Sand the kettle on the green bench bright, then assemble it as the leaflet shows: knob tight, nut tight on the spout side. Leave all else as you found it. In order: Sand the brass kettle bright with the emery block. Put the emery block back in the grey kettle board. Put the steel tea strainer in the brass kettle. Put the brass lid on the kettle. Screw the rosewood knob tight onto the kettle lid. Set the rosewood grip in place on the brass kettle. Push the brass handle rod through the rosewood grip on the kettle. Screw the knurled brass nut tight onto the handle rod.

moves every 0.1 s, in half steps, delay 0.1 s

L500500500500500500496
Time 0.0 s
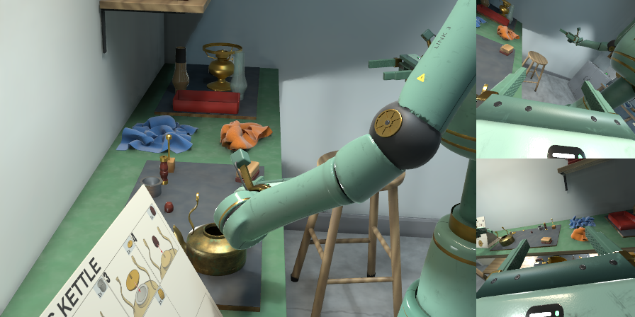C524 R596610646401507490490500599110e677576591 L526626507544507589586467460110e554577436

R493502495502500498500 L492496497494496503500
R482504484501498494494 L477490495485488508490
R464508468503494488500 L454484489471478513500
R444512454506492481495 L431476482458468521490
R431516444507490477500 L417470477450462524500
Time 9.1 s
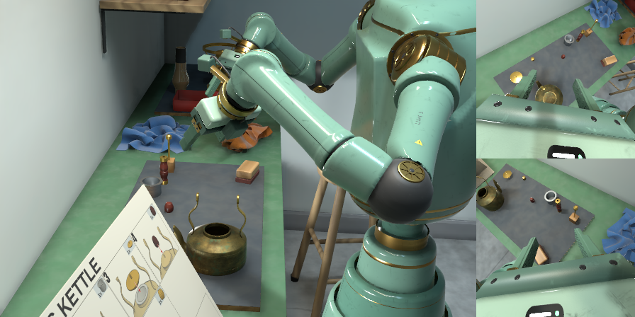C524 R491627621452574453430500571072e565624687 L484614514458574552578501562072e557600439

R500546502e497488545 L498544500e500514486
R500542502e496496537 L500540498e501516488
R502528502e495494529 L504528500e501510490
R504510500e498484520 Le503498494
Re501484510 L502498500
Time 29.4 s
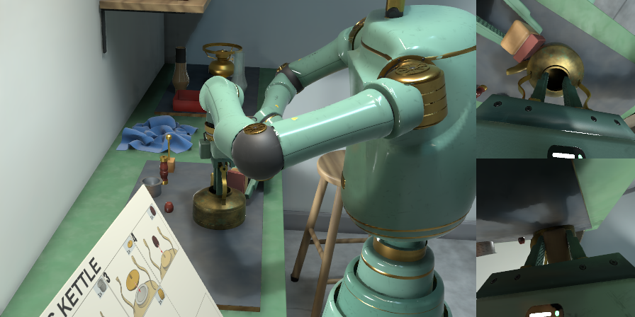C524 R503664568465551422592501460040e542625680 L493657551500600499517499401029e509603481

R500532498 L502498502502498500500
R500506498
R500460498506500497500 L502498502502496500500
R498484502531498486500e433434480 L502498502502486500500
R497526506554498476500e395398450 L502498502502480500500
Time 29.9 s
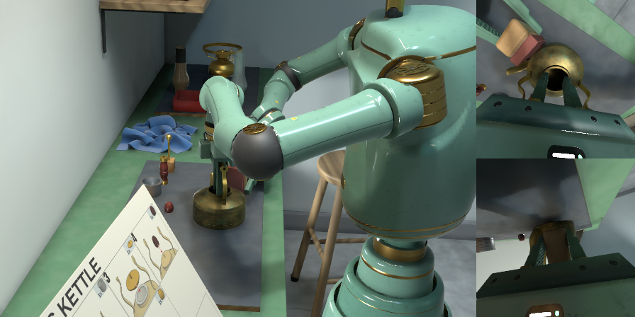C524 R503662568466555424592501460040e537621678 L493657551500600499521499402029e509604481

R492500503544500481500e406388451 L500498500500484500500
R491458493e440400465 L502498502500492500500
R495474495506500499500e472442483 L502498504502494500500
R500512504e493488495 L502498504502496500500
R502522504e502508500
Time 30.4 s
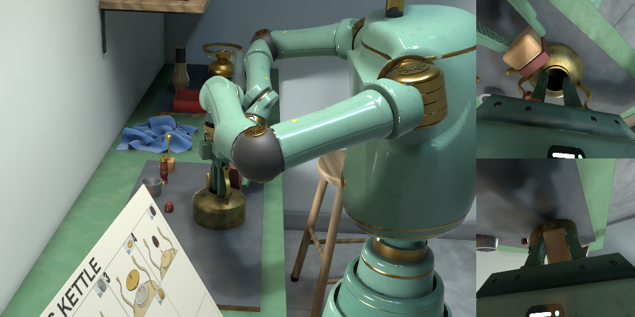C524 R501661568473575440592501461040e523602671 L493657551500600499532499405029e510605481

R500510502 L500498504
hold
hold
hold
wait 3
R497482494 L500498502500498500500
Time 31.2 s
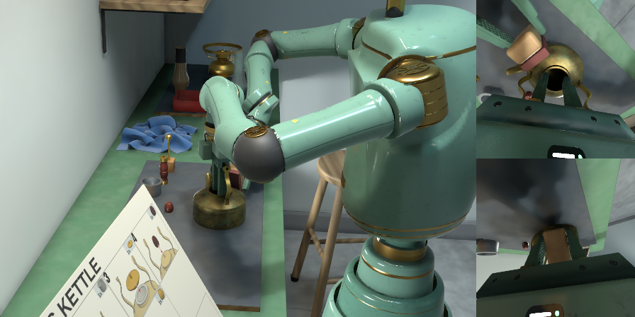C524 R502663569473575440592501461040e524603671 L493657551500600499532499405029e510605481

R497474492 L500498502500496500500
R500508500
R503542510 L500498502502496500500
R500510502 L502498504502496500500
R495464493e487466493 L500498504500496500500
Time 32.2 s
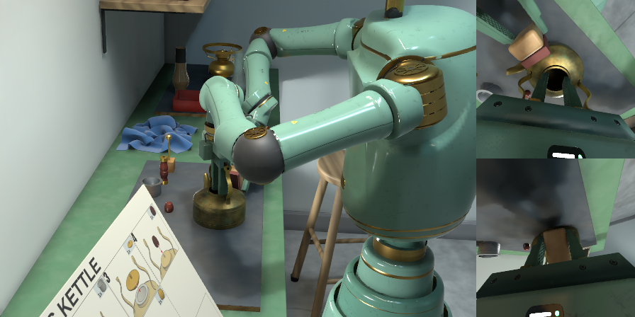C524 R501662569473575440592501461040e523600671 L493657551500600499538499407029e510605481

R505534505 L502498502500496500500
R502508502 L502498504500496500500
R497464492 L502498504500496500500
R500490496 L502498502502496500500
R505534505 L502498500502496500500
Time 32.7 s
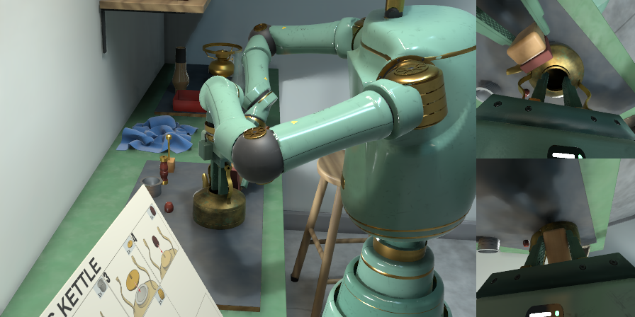C524 R501660569473575440592501461040e522598671 L493657551500600499541499409029e509605482

R500510500 L502498502500496500500
R495464491 L502498502500496500500
R500490496 L502498502500496500500
R505534505 L502498502500496500500
R500508500 L502498504500496500500
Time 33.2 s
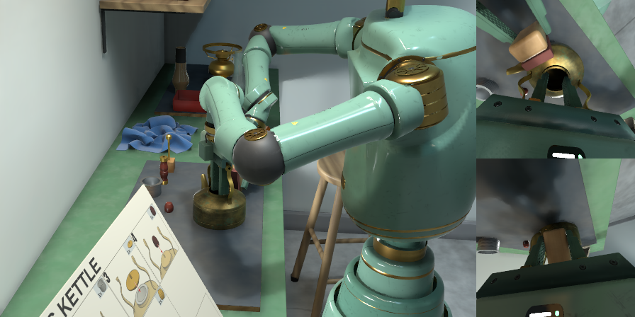C524 R501664570473575440592501461040e523601671 L493657551500600498545499411029e510606482

R495466491 L500498502502496500500
R499490494 L500498502502496500500
R504534504494500503500 L502498502502494500500
R504512500469500512500 L502498504500486500500
R499472492450500520500 L502498504500478500500
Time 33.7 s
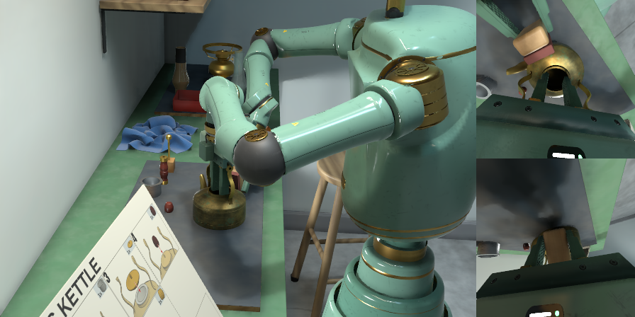C524 R501664569471568433592500460040e526605675 L493657551500600499551499414029e510606481

R499496494464500516500 L502498504500482500500
R500536498485500510500e539564510 L502498502500488500500
R500508498e514522502 L500498500500492500500
R500464498e496482504 L500498500502494500500
R502490498e498494500 L502498502502494500500
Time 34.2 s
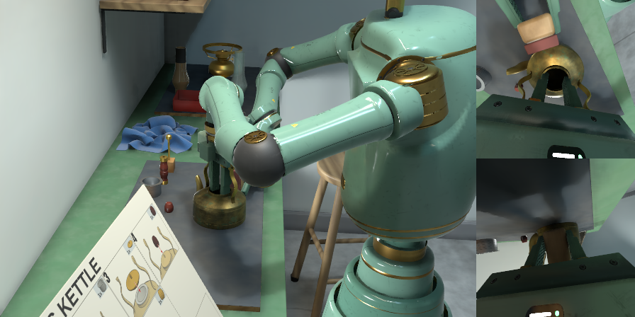C524 R501663569466554423592501460040e535617679 L493657551500600499561499420029e510607482

R502536498e507524493 L502498502500494500500
R500508500e502508498 L500498502500494500500
R498464500 L500498502500492500500
R500490498 L502498500502492500500
R502534498 L502498500502492500500
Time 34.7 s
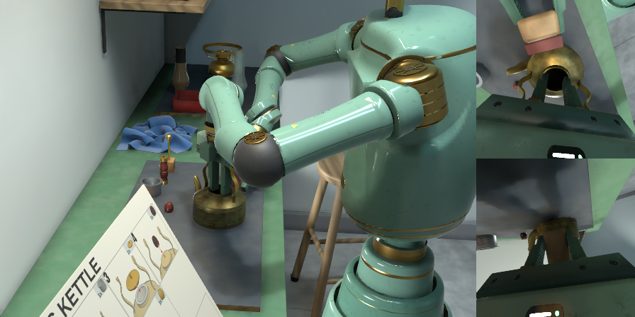C524 R501662569466554423592502460040e534615680 L493657551500600499565499424029e510607482

R502506498 L502498502500494500500
R500462498 L500498502500494500500
R500490498 L500498502500492500500
R500536498 L500498500500492500500
R500506498 L500498502500494500500
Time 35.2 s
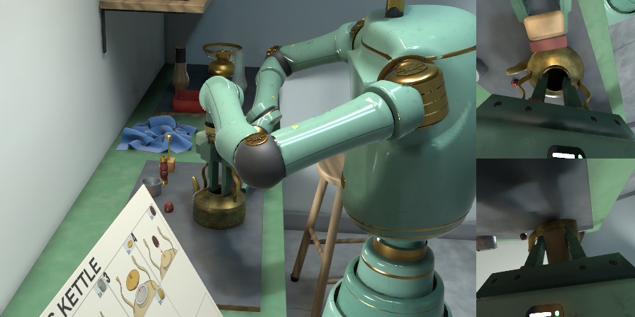C524 R501666569466554423592502460040e535617679 L493657551500600499570499429029e510608482

R498460498 L500498502502492500500
R500472498 L502498500502492502500
R502512498 L502498500500494502500e500494498
R500518498 L502498502500496500500e496488500
L500498502e498494500
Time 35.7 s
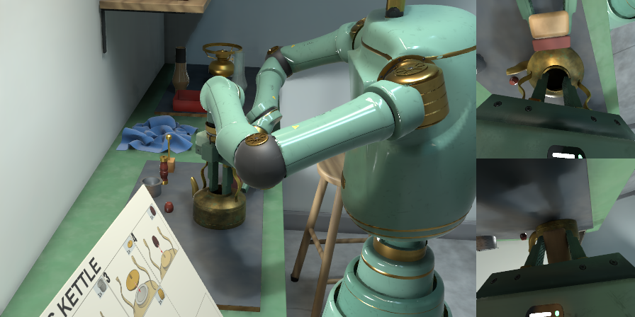C524 R501664569466554423592501460040e535616679 L493657551500600499574499433029e510607482

R498500498
R500500498500500500500
hold
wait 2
R500482500 L502498502502498500500
R500472500 L502498502502494500500
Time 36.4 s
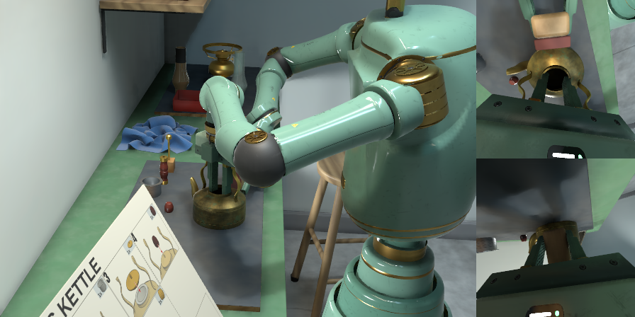C524 R501664569466554423592501460040e535616679 L493657551500600499575499433029e510607482

R500506500 L502498502500492500500
R500542498 L500498502500492500500
R500508498 L500498502500494500500
R500462498 L500500502502494500500
R500488498 L502500500502494502500
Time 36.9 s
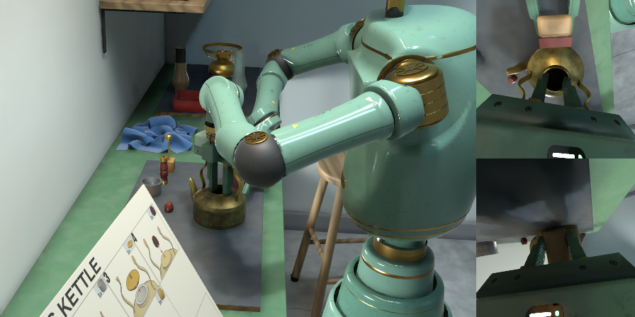C524 R501664569466554423592501460040e534615680 L493657551500600499579499438029e510607482

R500534498 L502498500500494502500
R500506500 L500498502500492500500
R500462500 L500498502500492500500
R500488498 L500498500500494500500
R502534498 L500498500500490500500
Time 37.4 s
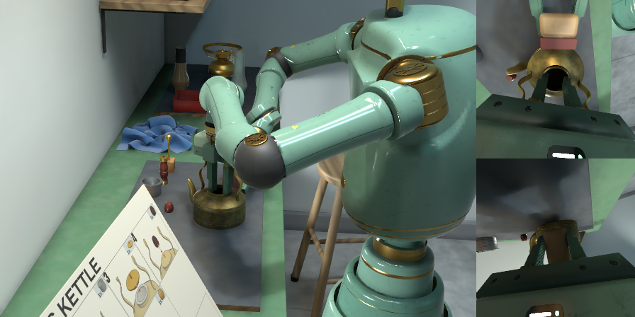C524 R501662569466554423592501460040e535615679 L493657551500600499583499444029e510608482

R502506500 L500498502500468500500
R500462500 L500498502500450500500e500500500
R500488498 L502498500500462502500
R500534498 L502498500500482502500
R500506498 L502498500500490500500
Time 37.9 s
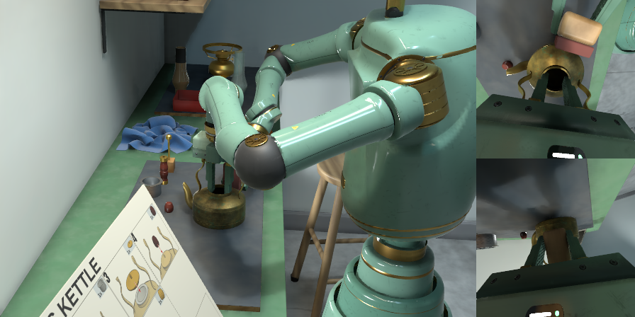C524 R501663569466554423592501460040e535615679 L493657551500600499594500467029e510608482

R500462500 L500498502500492500500
R500488500 L500498500500494500500
R502534498 L500498500500494500500
R502506500 L500498500500492500500
R500460500 L500498502500492500500e498494498
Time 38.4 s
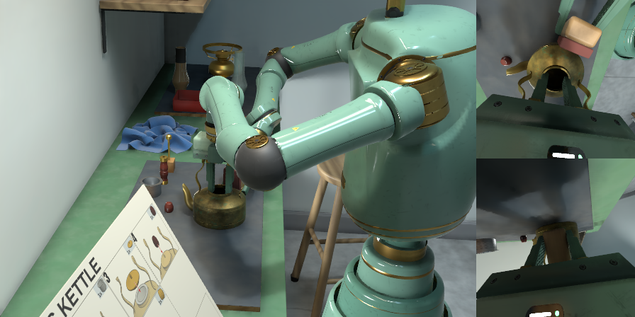C524 R501666569466554423592501460040e535617679 L493657551500600499597499475029e511609482

R500488500 L502498500500492502500e498490498
R500534498 L502498500500492500500e498492498
R500508498 L500498500500492500500e498496500
R500462498 L500498502500494500500
R500488498 L502498500500494500500
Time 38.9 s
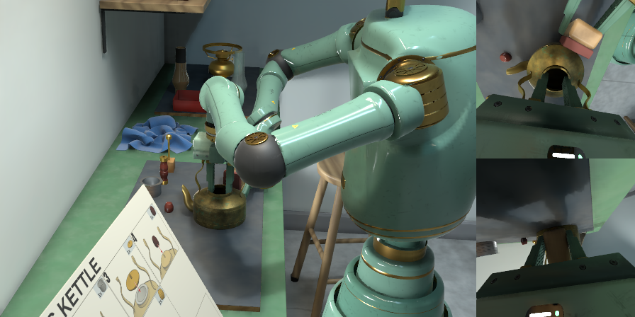C524 R501664569466554423592501460040e534615680 L493657551500600499598500483029e510607482

R500532498 L502498500500492500500
R500506500 L500498502500492500500
R500462500 L500498502500492500500
R500488498 L500500502500492500500
R502534498 L502500500500492500500
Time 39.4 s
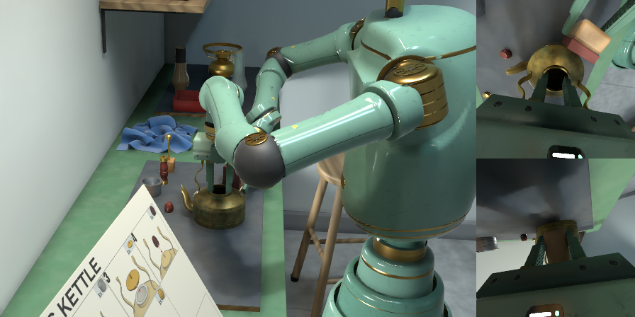C524 R501662569466554423592501460040e535615680 L493657551500600499599500489029e510608482

R502508498 L500498500500492500500
R500464498 L500498500500492500500
R498488498 L500500500500494500500
R500534498 L502498500500494500500
R502506500 L502498502500492500500
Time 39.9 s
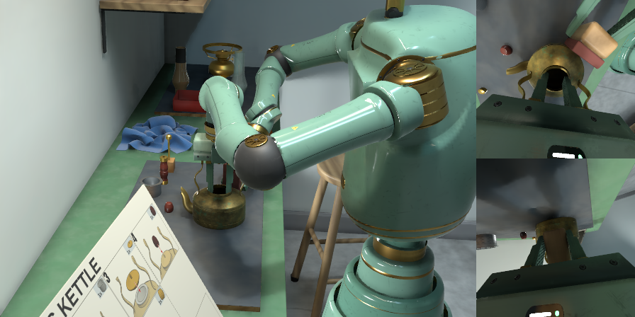C524 R501664569466554423592501460040e535617679 L493657551500600499600500496029e510608482

R500462500 L502498502500492500500
R500488498 L502498500500492500500
R502534498 L500498500500492500500
R502506498 L500498500500492500500
R500460500 L500498502500494500500
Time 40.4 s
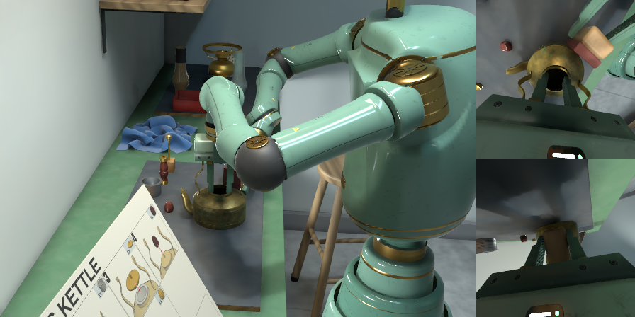C524 R501666569466554423592501460040e535618679 L493657551500600499600500503029e511609482

R500472500 L502498500500494500500e498490500
R500512500 L502498500500492502500e496486498
R500520500
hold
hold
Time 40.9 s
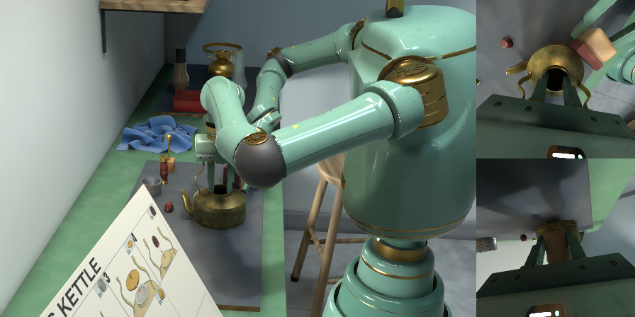C524 R501664569466554423592501460040e535617680 L493657551500600499600500509029e510607481

hold
hold
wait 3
R497476494527500487500 L500500502500490500500
R497464494552500478500 L500500500500482500500
R502500500540500483500e435412447 L502500500500486500500
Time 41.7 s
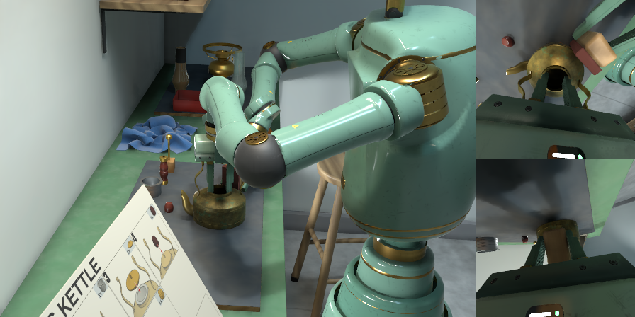C524 R500660569471570435592501460040e525603674 L493657551500600499599500515029e510608482

R505544507515500494500 L502500502500492500500
R500510502 L503500506500494500500
R495466493 L500500504500496500500
R497490494 L502500500500496500500
R504536504 L502500500500494500500
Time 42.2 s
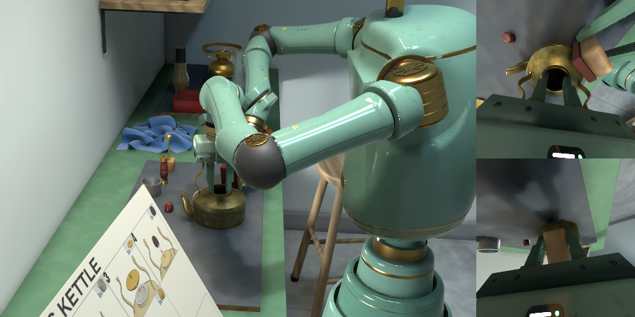C524 R500660569473575440592501460040e522599671 L493657551500600499598500520029e510608482

R502508500
R497464490 L500500504500496500500
R499490494 L500500502500496500500
R504536504 L502500500500496500500
R500510500 L502500502500496500500
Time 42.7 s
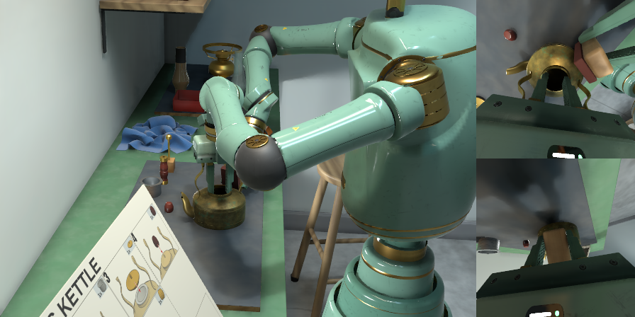C524 R501663569473575440592501460040e522599671 L493657551500600499597500524029e510608482

R495464491 L502498502500496500500
R497488494 L502500502500496500500
R504536504 L502498502500494500500
R502510500
R497466490 L500500502500496500500
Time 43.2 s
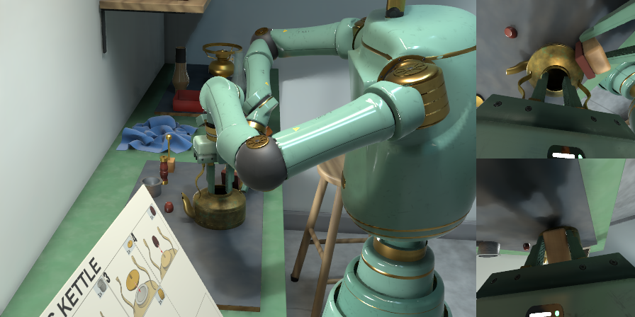C524 R501664570473575439592501460040e523601671 L493657551500600499596500528029e511609482

R499490494 L500500502500496500500
R504536504 L502500500500496500500
R500508500 L502498502500496500500
R495466491 L500498502500496500500
R499490494 L500500502500496500500e496490502
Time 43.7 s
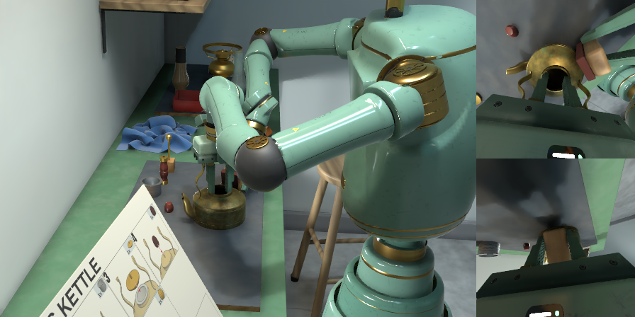C524 R501661569473575440592501460040e522599671 L493657551500600499595500532029e511609482

R504534504 L502500502500496500500e496486500
R500508500 L502500502500496500500
R495466491 L502500502500496500500
R499492494 L502500500500496500500
R504534504 L502498500500496500500
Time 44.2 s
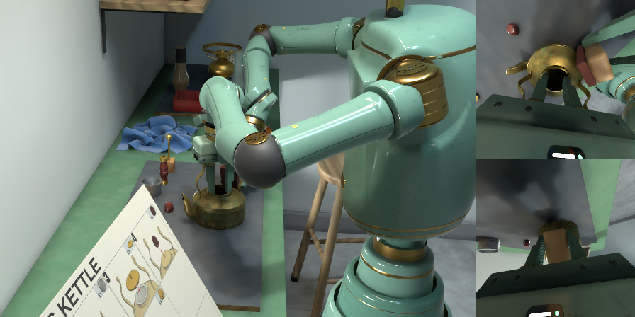C524 R500660569473575440592501460040e522599671 L493657551500600499594500535029e510607481

R502508500 L500498502500496500500
R495464489496500500500 L500498502500494500500
R494486487479500509500 L502500502500484500500
R499536492458500519500 L502500502500474500500
R504538500458500519500e580620543 L503498506500474500500
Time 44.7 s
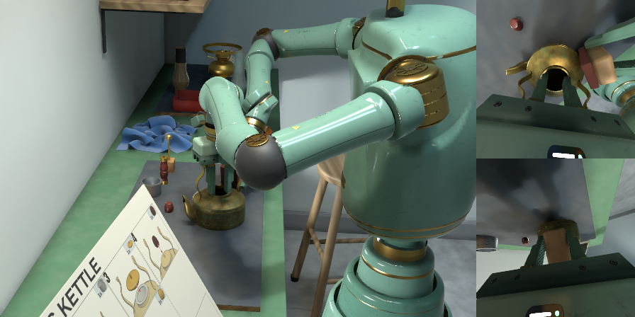C524 R500662568470567432592501460040e524602673 L493657550500600499590500544029e510608481

R502486502477500511500 L501500508500482500500
R502468500 L500500504500488500500
R502512496 L502500500500490500500
R502530496 L500500500500492500500e498494498
R500486498 L500498500500492500500e498490498
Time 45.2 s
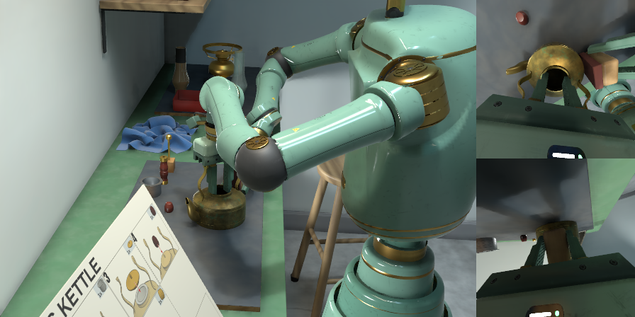C524 R501666569466554423592501460040e535617679 L493657551500600499583500556029e510609482

R498468498 L500500500500492500500e498492500
R500512498 L502500500500492500500
R502530498 L500498500500492500500
R500486498 L500498502500492500500
R500460498 L500500502500492500500
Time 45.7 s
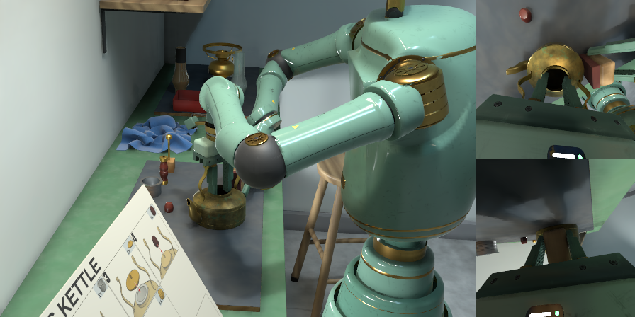C524 R501665569466554423592501460040e535618679 L493657551500600499579500562029e510608482

R500488498 L502500500500492500500
R500518498 L502498500500492500500
hold
R500504498
hold
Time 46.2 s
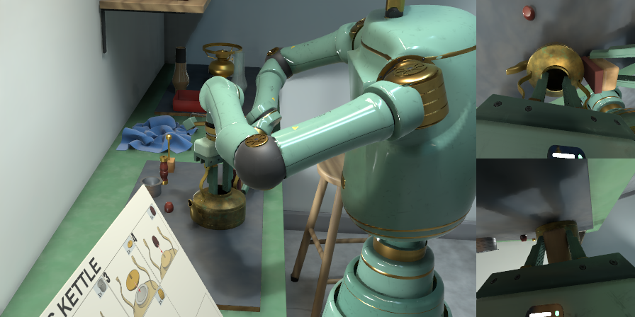C524 R501664569466554423592501460040e535616679 L493657551500600499575500566029e510608482

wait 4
R500482498 L500498502500496500500
R500472498 L500498502500492500500
R500508498 L502500500500492500500
R500542498 L502500500500492500500
R500508498 L502500502500492500500
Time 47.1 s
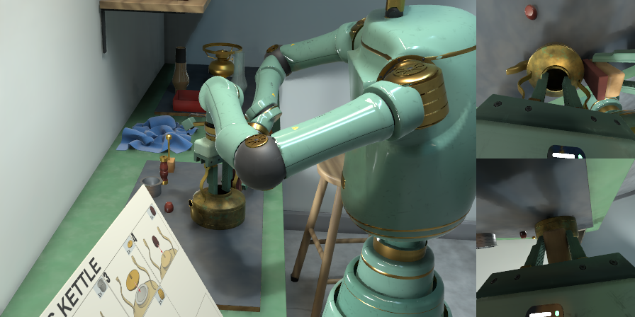C524 R501662569466554423592501460040e535615679 L493657551500600499573500569029e510608482

R500462498 L500500502500492500500
R500490498 L500500502500492500500
R500536498 L502500500500490502500
R500508498 L502498502500492500500
R500462498 L500500502500492500500
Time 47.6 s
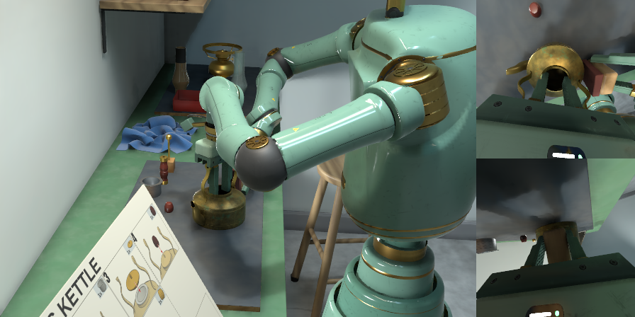C524 R501666569466554423592501460040e535618679 L493657551500600499567501574029e511609482

R500488498 L500500502500492502500e498492500
R500534498 L502500502500492500500e498488498
R500508498 L500500502500492500500
R500462500 L500500502500492500500
R500488498 L500500500500492500500
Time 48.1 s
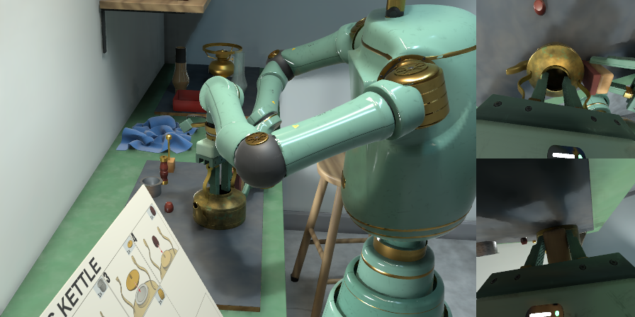C524 R501664569466554423592501460040e535615680 L493657551500600499561501579029e510608482

R500534498 L500500500500492502500
R500506498 L500500502500490500500
R500462498 L500500502500486500500
R500488498 L500500500500464502500e500502500
R500534498 L502500500500444500500
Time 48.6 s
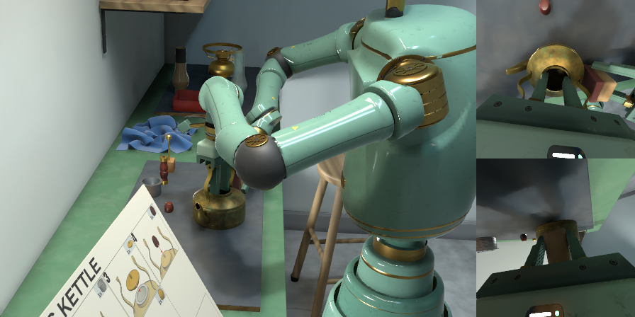C524 R501662569466554423592501460040e535615679 L493657551500600499554500584029e510608482

R500508500 L500500502500456500500
R500462500 L500500504498478500500
R500488498 L502500500498490500500
R502534498 L500500500500492500500
R500508498 L500500500500492500500
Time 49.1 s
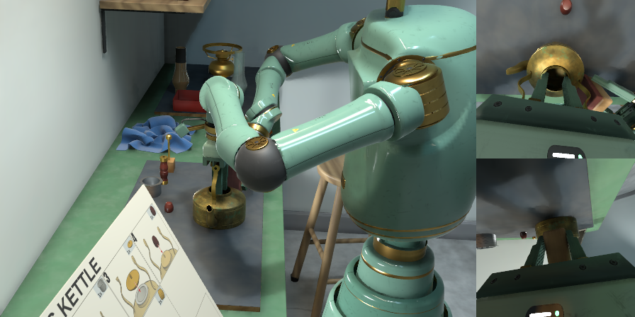C524 R501664569466554423592501460040e536618679 L493657551500600499525501597029e511610482

R498462498 L500500500500492500500e498494500
R500488498 L502500500500492500500e498490500
R502534498 L502500500498490500500e496492500
R500506500 L500498502498490500500
R498462500 L500500502500492500500e498492500
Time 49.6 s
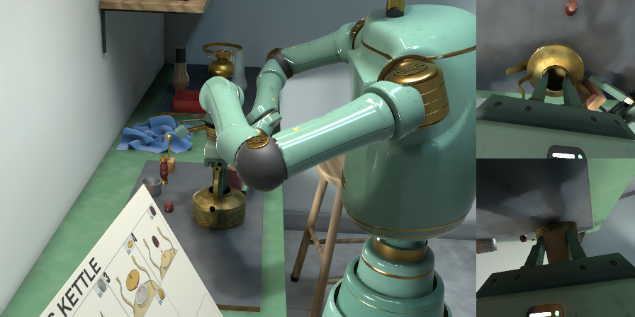C524 R501666569466554423592501460040e536618679 L493657551500600499518501598029e510609482

R500488498 L500500500500492502500
R502534498 L502500500500492500500
R500508498 L500500502500492500500
R498462500 L500500502500492500500
R500486498 L502500502500492500500
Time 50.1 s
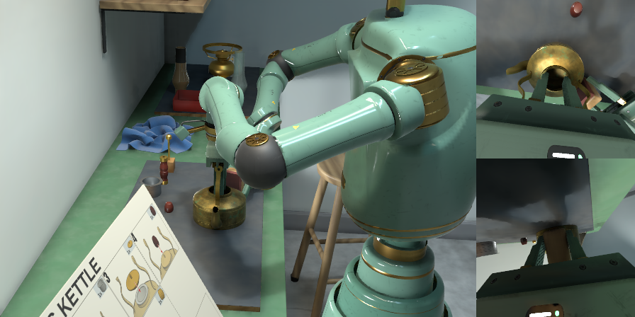C524 R501665569466554423592501460040e536617679 L493657551500600500511500599029e510608481

R500534498 L502500500498492500500
R500508498 L500498502498492500500
R500462498 L500500502500492500500
R500488498 L500500500500492500500
R500534498 L502500500500492500500
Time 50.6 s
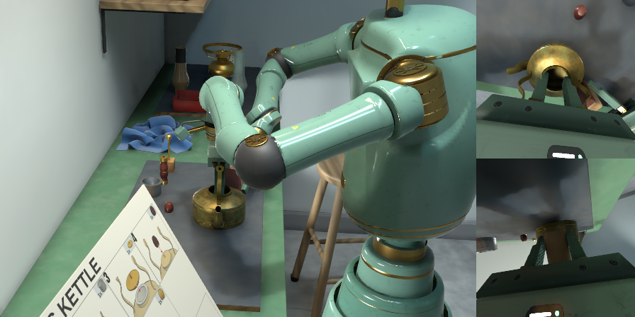C524 R501661569466554423592501460040e535616679 L493657551500600500503500600029e511609482

R500508500 L500500502500492500500
R500458498e484468504 L500500502498492500500
R500472498e486476502 L502500500498492500500
R500510498e500506498 L500500500500492500500
R500518500e506514497 L500500500500494500500
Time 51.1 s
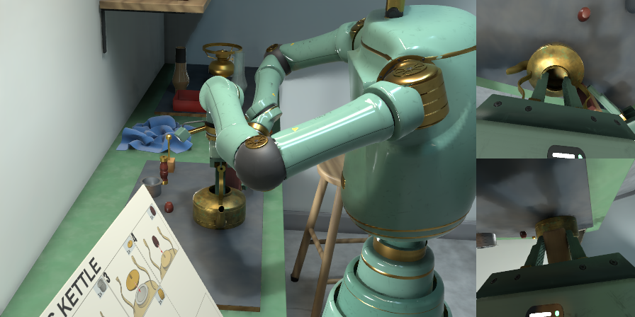C524 R501662569466554423592501460040e534615679 L493657551500600499495501600029e511609482

R500506498
hold
hold
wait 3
R500482498 L500500500498496500500
R500472498 L500500500498492500500e498492500
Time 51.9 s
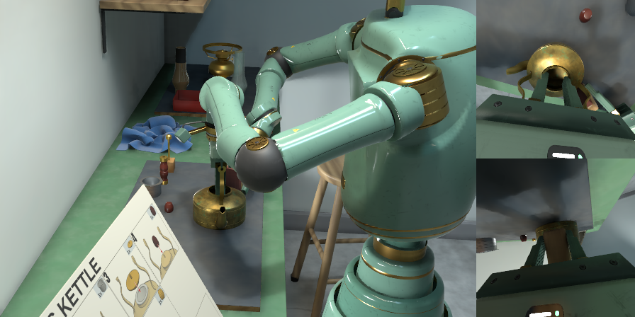C524 R501664569466554423592501460040e534615679 L493657551500600500493500600029e511609482

R500506498 L500500500500492500500e496488500
R500540498 L500500500500492500500e496490500
R500508498 L502498500498492500500
R498462500504500498500 L500498500498488500500
R500486502529500489500 L500500502500478500500
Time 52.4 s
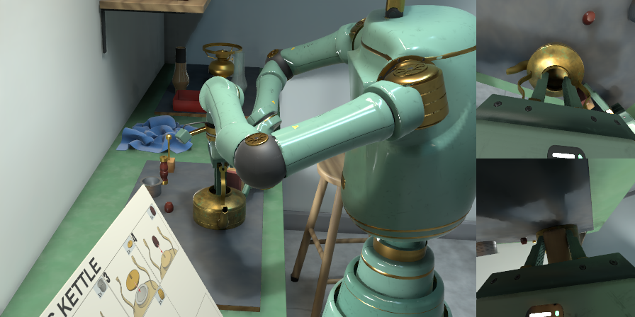C524 R501663569466554423592501460040e534614679 L493657551500600499486501599029e510608482

R503528508550500478500 L500500500500468500500
R498500500540500483500 L500500500498474500500
R495460491 L502500500498488500500
R502492498 L502500502500494500500
R505536507 L502500502500496500500
